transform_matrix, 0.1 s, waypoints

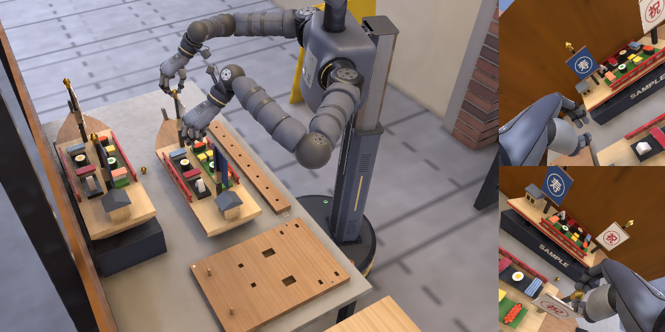R 591 -33 304, 5 -3 -100, 94 35 4, 14, tips 15 32 124, 24 61 125, 6 61 125, -10 43 56, -22 42 51. L 535 291 337, 9 1 -100, -93 -35 -8, 13, tips 15 -33 124, 24 -61 125, 6 -61 125, -10 -40 66, -21 -39 59. Base. Camera 528 1386 1205, -10 -73 -67, -99 15 -1
right matrix: -0.346 0.937 0.047 0.591 0.937 0.348 -0.026 -0.033 -0.041 0.036 -0.999 0.304; gripper: 0.014; thumb: 0.015 0.032 0.124; index: 0.024 0.061 0.125; middle: 0.006 0.061 0.125; ring: -0.010 0.043 0.056; little: -0.022 0.042 0.051
left matrix: 0.353 -0.932 0.085 0.535 -0.935 -0.354 0.006 0.291 0.025 -0.082 -0.996 0.337; gripper: 0.013; thumb: 0.015 -0.033 0.124; index: 0.024 -0.061 0.125; middle: 0.006 -0.061 0.125; ring: -0.010 -0.040 0.066; little: -0.021 -0.039 0.059
base: 0.000 0.000 0.000

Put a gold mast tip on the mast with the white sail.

right matrix: -0.346 0.937 0.047 0.591 0.937 0.347 -0.026 -0.034 -0.041 0.035 -0.999 0.303; gripper: 0.000; thumb: 0.015 0.033 0.124; index: 0.024 0.060 0.125; middle: 0.006 0.060 0.125; ring: -0.010 0.044 0.055; little: -0.021 0.041 0.052
left matrix: 0.345 -0.934 0.090 0.534 -0.938 -0.346 0.003 0.290 0.028 -0.086 -0.996 0.336; thumb: 0.014 -0.034 0.124; ring: -0.010 -0.040 0.065
base: 0.000 0.000 0.001
